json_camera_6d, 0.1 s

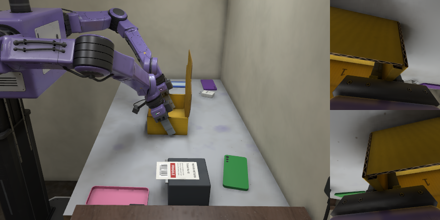R 23 78 1063, 44 81 38, 2 -43 90, 18. L 30 -23 1274, 45 81 37, 3 -43 90, 18. Base. Camera 548, 1 -90 -43
{"right": {"position": [0.023, 0.078, 1.063], "rotation": [-0.895, 0.391, 0.213, 0.025, -0.435, 0.900], "gripper": 0.018}, "left": {"position": [0.030, -0.023, 1.274], "rotation": [-0.895, 0.393, 0.212, 0.025, -0.430, 0.903], "gripper": 0.018}, "base": [0.000, 0.000, 0.000]}

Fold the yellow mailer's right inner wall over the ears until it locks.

{"right": {"position": [0.024, 0.090, 1.070], "rotation": [-0.887, 0.406, 0.219, 0.026, -0.430, 0.903], "gripper": 0.029}, "left": {"position": [0.032, -0.012, 1.281], "rotation": [-0.888, 0.406, 0.218, 0.024, -0.432, 0.901], "gripper": 0.029}, "base": [0.000, 0.000, 0.000]}
